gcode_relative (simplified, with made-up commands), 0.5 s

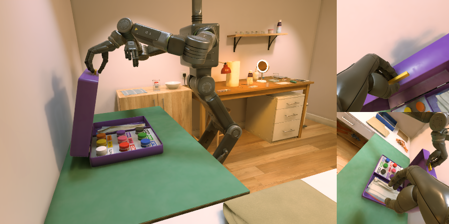R 394 50 352, 0 6 -100, 0 100 6, 28, tips 15 25 124, 23 69 125, 6 69 125, -10 40 66, -22 39 60. L 581 336 359, 26 -8 -96, -96 -10 -25, 12, tips 15 -34 124, 20 -60 126, 4 -61 125, -12 -61 122, -28 -63 109. Base. Camera 457 1278 440, -19 -93 -31, -98 21 -4

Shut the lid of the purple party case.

T1 G91 G1 X0.0 Y0.0 Z0.0 A0.0 B0.0 C0.0 S28.1
T2 G91 G1 X-34.9 Y-3.7 Z-10.0 A0.1 B-3.7 C0.3 S11.9
T2 M100 (index) 1.3 0.5 -0.7
